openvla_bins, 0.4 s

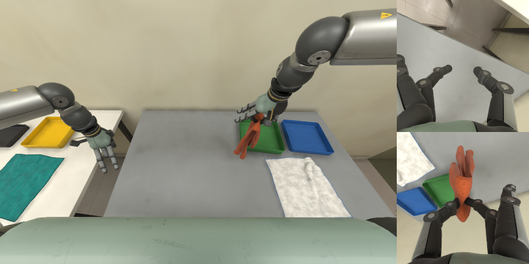R 243 -46 532, 4 44 90, -95 -27 17, 4, tips 0 -11 145, 23 83 143, 0 11 147, -23 83 143. L -400 87 621, -1 60 80, -33 -76 56, 42, tips 0 30 145, 23 -102 129, 0 -29 147, -23 -103 129. Base. Head 0 53. Camera 696, 0 -60 -80

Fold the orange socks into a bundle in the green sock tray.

184 90 153 145 122 113 0 128 128 128 128 128 128 128 128 128 128 128 128 128 128 128 128 128 128 85 128 128 128 128 128 128 128 128 128 128 128 128 128 128 128 128 128
